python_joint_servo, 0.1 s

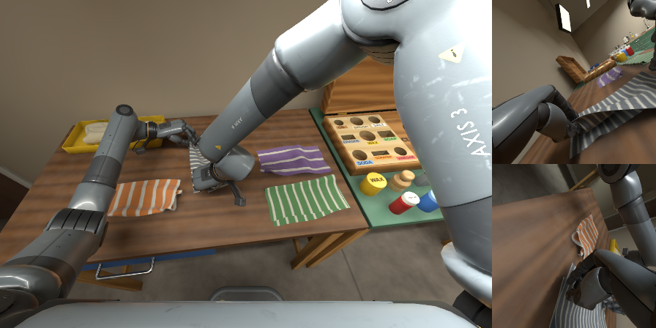R joints 126 16 -125 102 -137 9 -124, 451 110 888, 43 -8 -90, -8 99 -13, 8, tips 16 35 124, 25 60 126, 6 60 126, -14 61 122. L joints 32 31 -2 67 96 -76 -69, 647 208 886, 12 -53 -84, -36 77 -53, 0, tips 14 -38 124, 24 -49 125, 6 -49 125, -13 -47 121. Torso joints 668. Base. Head 0 52. Camera 126 0 1416, 62 0 -79, 0 -100 0
right.servo_j([2.194, 0.273, -2.185, 1.780, -2.390, 0.162, -2.159])
right.gripper.move(0.008)
right.move_thumb(0.016, 0.035, 0.124)
right.move_index(0.025, 0.060, 0.126)
right.move_middle(0.006, 0.060, 0.126)
right.move_ring(-0.014, 0.061, 0.122)
left.servo_j([0.551, 0.533, -0.034, 1.164, 1.676, -1.332, -1.198])
left.gripper.move(0.000)
left.move_thumb(0.014, -0.038, 0.124)
left.move_index(0.024, -0.049, 0.125)
left.move_middle(0.006, -0.049, 0.125)
left.move_ring(-0.013, -0.047, 0.121)
torso.move(0.668)
base.move(0.000, 0.000, 0.000)
head.move(0.002, 0.907)

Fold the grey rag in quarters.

right.servo_j([2.228, 0.264, -2.196, 1.767, -2.300, 0.160, -2.098])
right.gripper.move(0.051)
right.move_thumb(0.016, 0.011, 0.123)
right.move_index(0.027, 0.080, 0.125)
right.move_middle(0.006, 0.079, 0.126)
right.move_ring(-0.015, 0.079, 0.121)
left.move_thumb(0.021, -0.069, 0.110)
left.move_index(0.022, -0.032, 0.116)
left.move_middle(0.006, -0.039, 0.120)
left.move_ring(-0.013, -0.048, 0.121)
head.move(0.004, 0.906)
